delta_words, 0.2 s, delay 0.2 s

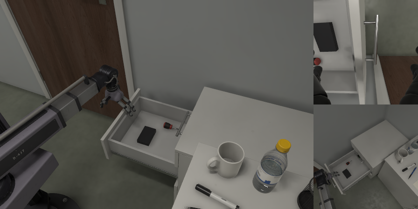R -252 1004 955, 3 100 -2, -91 4 41, 126, tips 18 -93 134, 18 91 135, -18 91 135, -18 -92 135. Camera 1485, -3 71 70, 100 4 0

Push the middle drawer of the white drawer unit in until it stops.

R left 78 away 34 tipaway 1 tipleft 1t500500499i500502499m500502499r500498499
